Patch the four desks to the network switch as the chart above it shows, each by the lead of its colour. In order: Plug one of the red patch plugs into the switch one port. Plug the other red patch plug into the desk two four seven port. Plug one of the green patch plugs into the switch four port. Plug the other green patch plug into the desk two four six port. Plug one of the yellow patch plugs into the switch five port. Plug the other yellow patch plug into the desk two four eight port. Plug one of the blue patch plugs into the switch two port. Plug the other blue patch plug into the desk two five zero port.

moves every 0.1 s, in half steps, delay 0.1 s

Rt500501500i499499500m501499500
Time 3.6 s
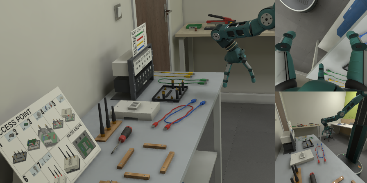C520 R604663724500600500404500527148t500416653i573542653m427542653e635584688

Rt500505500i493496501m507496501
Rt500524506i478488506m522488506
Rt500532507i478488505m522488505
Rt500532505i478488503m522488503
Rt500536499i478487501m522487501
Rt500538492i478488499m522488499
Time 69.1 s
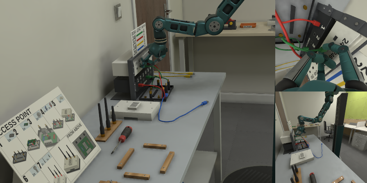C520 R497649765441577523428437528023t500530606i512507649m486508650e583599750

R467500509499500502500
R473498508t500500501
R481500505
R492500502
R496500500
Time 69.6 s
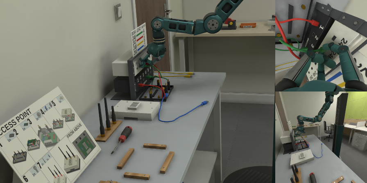C520 R496649765441577523428437529023t500530607i511507649m486508650e582598750

R500500500t500499499
Rt500499498
hold
hold
hold
Rt500500501i501501498m498501499
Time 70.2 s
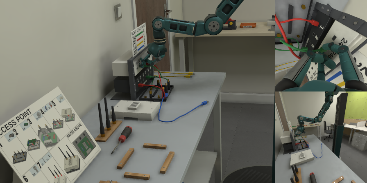C520 R496649765440577523429436529023t500529605i512507649m486508650e583599750

Ri509505498m491505498
hold
Rt500501501i509505498m491505498
Ri508504502m496502502
Rt500500499i503502504m501500503
Ri498499503m504498503
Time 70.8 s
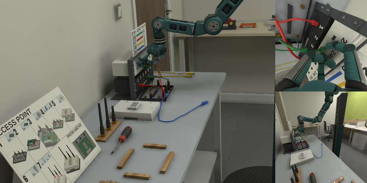C520 R496649765440577523429436529038t500530607i521512647m476514648e583599750

Ri497498503m503498502
Ri498499502
hold
Rt500500501
Ri499500501
R503498499
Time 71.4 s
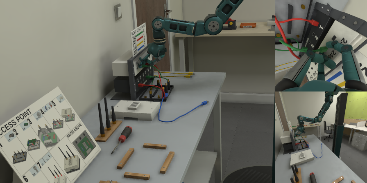C520 R496649765440577523429436529035t500529606i521512652m479512652e583599750

R508486498
R516472495500502500500
R536462497501514503500
R556458502500530504500
R569470509500544509500
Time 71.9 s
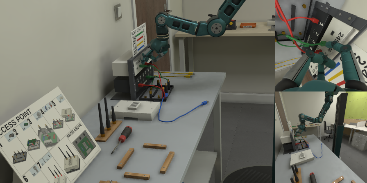C520 R502643764441576528432435534035t500529606i520512653m479512652e587601749

R572484515499554513500
R572492520497560514500
R569492520495560513500
R567494519494560510500
R568494522494560510500
